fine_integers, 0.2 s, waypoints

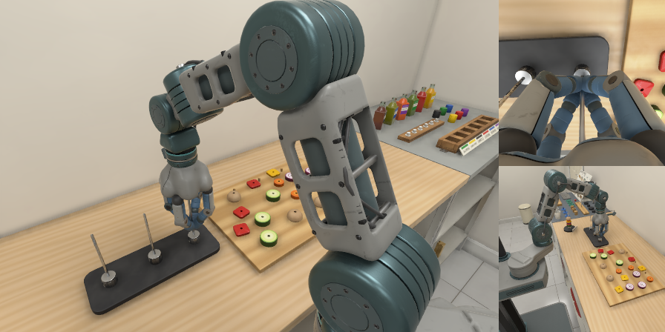R 577 147 78, 0 0 -100, -76 -65 0, 0, tips 0 -8 157, 9 0 157, 0 10 158, -9 0 157. Base. Camera 115 343 516, 67 -53 -52, -62 -78 -1
57687,14729,7753,-28512,13148,9,0,0,-831,15732,885,0,15730,0,962,15800,-929,0,15699,0,0,0

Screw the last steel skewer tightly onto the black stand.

57625,14749,7759,-30399,7866,14,259,0,-1131,15732,1185,0,15730,0,1262,15800,-1229,0,15699,-8,1,7
